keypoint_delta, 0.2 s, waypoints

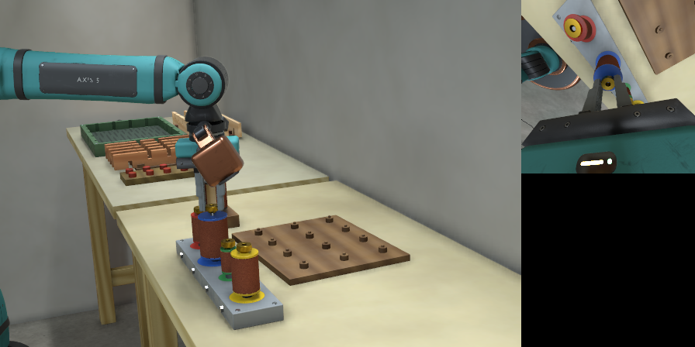R -110 379 1327, 0 100 0, 100 0 -2, 22. Camera 517, -1 24 97, 100 5 0

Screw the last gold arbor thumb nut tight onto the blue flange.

R500500500527500512474500489
